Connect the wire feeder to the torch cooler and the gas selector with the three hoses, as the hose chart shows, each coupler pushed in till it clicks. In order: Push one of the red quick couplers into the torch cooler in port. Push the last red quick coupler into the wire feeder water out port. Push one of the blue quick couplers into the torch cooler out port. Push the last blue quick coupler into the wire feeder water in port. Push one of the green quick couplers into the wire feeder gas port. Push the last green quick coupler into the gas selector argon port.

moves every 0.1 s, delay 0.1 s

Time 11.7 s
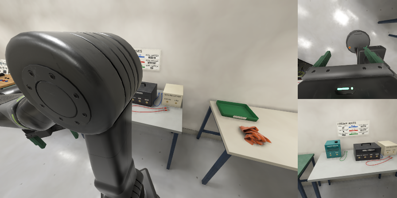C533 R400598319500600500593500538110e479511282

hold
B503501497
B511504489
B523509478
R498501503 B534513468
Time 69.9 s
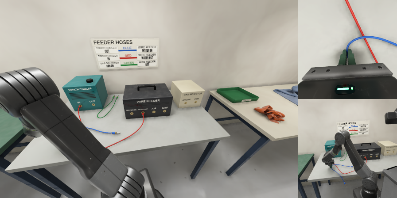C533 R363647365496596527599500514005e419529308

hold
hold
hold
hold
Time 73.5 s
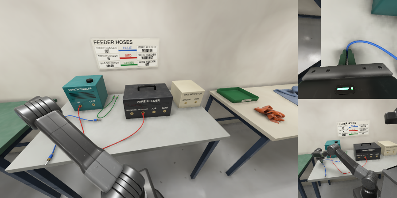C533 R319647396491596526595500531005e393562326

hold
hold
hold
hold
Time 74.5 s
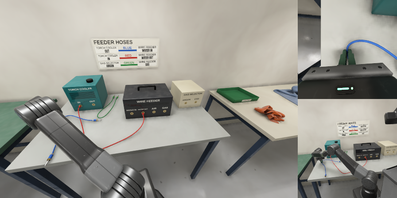C533 R319647396491596526595500531005e393562326

hold
hold
hold
hold
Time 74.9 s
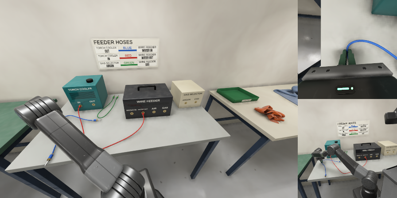C533 R319647396491596526595500531005e393562326

hold
hold
hold
hold
hold
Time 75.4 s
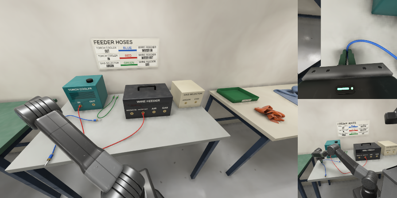C533 R319647396491596526595500531005e393562326

hold
hold
hold
hold
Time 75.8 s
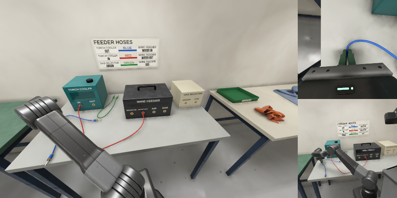C533 R319647396491596526595500531005e393562326

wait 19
R501499500500500500529
hold
hold
hold
hold
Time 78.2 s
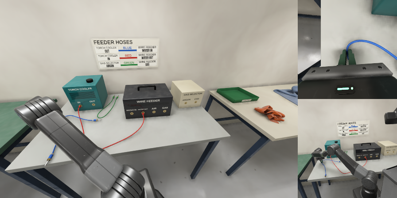C533 R319647396492596526595500531016e393563326

hold
hold
hold
hold
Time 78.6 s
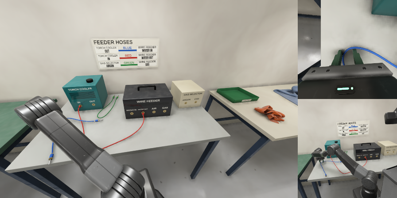C533 R319647396492596526595500531034e393563326

hold
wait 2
R502493498
R503485496
R505475491
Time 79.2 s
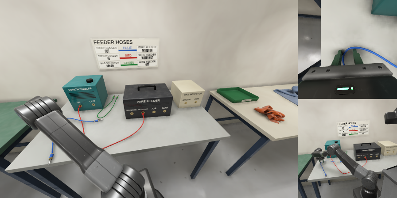C533 R319646396492596526595500531034e393562326

R507468486500497500500
R512471479501488500500
R515480473501479501500
R515487472501472501500
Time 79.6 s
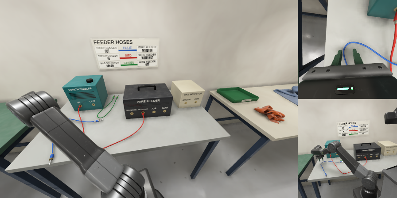C533 R322635390489596526592500539034e398552321

R514492475501469501500
R512496477501468501500
R512498478501468501500
R512498478501467502500
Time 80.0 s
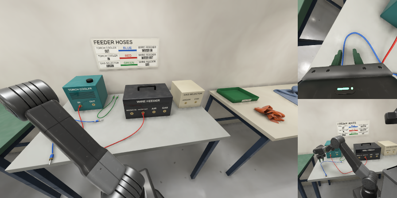C533 R327631379477595520565500576034e408539316

R512498478500467502500
R512499478500468502500
R512499478500468502500
R513499477500467502500
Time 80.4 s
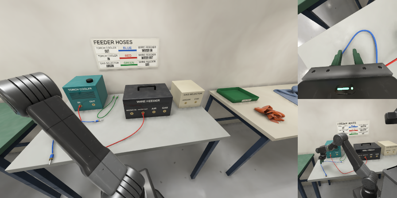C533 R331631369467594507522500598034e415533314

R514500477500467502500
R514499478500467502500
R514499477499467501500
R514499477499468501500
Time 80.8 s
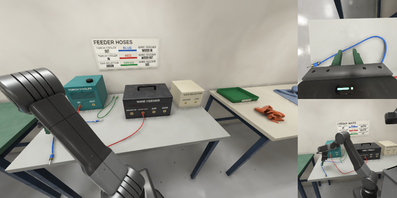C533 R337631360465593490472500596034e419530313

R514499478499468502500
R516499478498467502500
R516499478498467501500
R516499478499467501500
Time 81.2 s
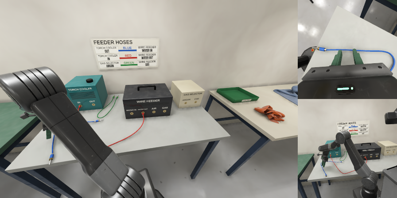C533 R342632350472592473430500571034e420530314

R516500478498468501500
R517500478498468500500
R517500479498468500500
R516499481498471500500
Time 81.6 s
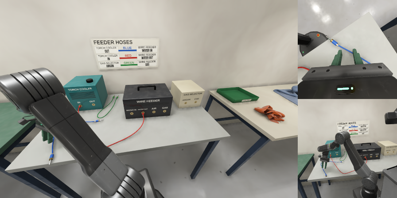C533 R349632340488591460404500529034e419531313

R513499485498475500500
R510499489499482500500
R507500493500489500500
R505499496500494500500
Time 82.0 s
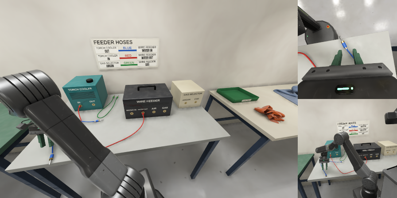C533 R354632333504590457400500492034e417531311

R503499497499496500500
hold
R501499499500499500500
R501499499
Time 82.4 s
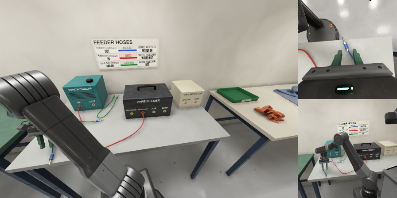C533 R355632332507590456401500485034e416531310

R501500499
hold
hold
hold
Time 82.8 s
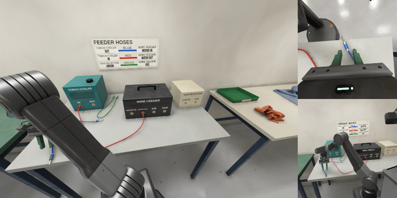C533 R355632332507590457401500484034e416532310

R502501498500498500500
R503504497500495500500
R503509495501491500500
R504513493501488501500
R504515492501486501500
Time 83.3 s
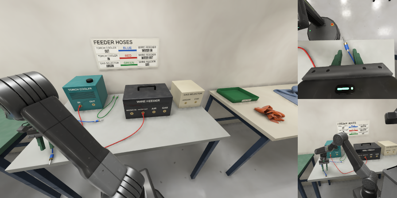C533 R356634331511590458403500477034e414532310

R504516492501486500500
R504517493501489500500
R504517494500493500500
R504514496
